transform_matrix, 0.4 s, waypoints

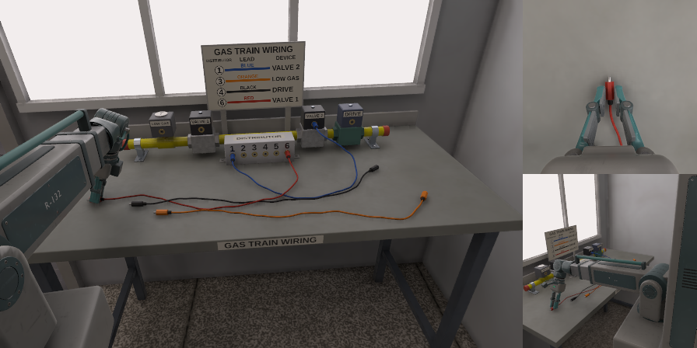R 614 18 22, 5 40 -92, 99 -12 0, 14. Base. Camera -258 -321 558, 85 -13 -51, -17 -99 -3
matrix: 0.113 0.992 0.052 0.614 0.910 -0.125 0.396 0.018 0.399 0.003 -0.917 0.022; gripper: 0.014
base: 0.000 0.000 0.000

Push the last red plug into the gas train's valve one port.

matrix: 0.352 0.923 0.155 0.625 0.847 -0.385 0.366 -0.008 0.398 0.002 -0.918 0.089; gripper: 0.000
